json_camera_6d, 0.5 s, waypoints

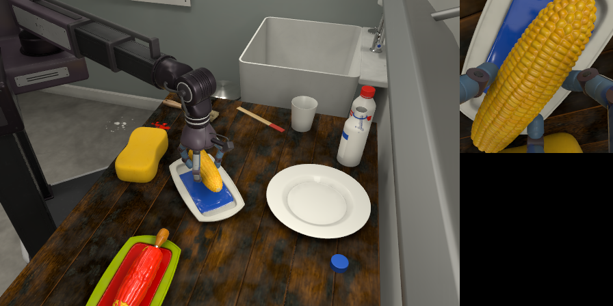R -79 42 997, -1 78 63, -90 27 -35, 60, tips 0 -47 147, 28 17 146, -29 16 146. Camera 741, 1 -78 -63
{"arm": {"position": [-0.079, 0.042, 0.997], "rotation": [0.439, 0.569, -0.696, -0.898, 0.268, -0.348], "gripper": 0.060, "thumb": [0.000, -0.047, 0.147], "index": [0.028, 0.017, 0.146], "middle": [-0.029, 0.016, 0.146]}}

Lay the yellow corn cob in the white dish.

{"arm": {"position": [-0.079, 0.076, 1.024], "rotation": [0.439, 0.569, -0.696, -0.898, 0.269, -0.347], "gripper": 0.045, "thumb": [0.000, -0.032, 0.144], "index": [0.022, 0.004, 0.142], "middle": [-0.027, 0.008, 0.144]}}
